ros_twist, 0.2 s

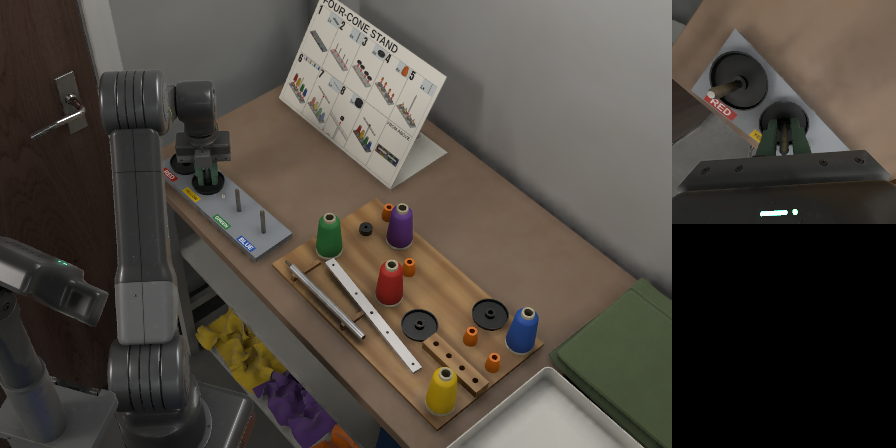R 629 144 35, 0 0 -100, 35 -94 0, 18. Base. Camera -595 -490 1469, 63 18 -76, 28 -96 1

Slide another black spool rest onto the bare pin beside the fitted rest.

twist: {linear: {x: 0.000, y: -0.004, z: 0.001}, angular: {x: 0.00, y: 0.00, z: 0.00}}
gripper: {position: 0.033}
cmd_vel: {linear: {x: 0.000, y: 0.000}, angular: {z: 0.00}}
